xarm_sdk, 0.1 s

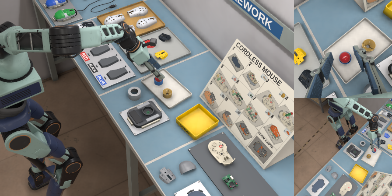R 568 -213 81, 51 -21 -83, -36 -93 1, 56. Camera -140 -1243 1334, 35 56 -75, 85 -53 0
arm.set_servo_cartesian([568.1, -212.5, 80.7, 179.3, -33.7, -20.7])
arm.set_gripper_position(348)

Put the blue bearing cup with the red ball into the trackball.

arm.set_servo_cartesian([568.1, -212.5, 72.7, 179.3, -33.7, -20.8])
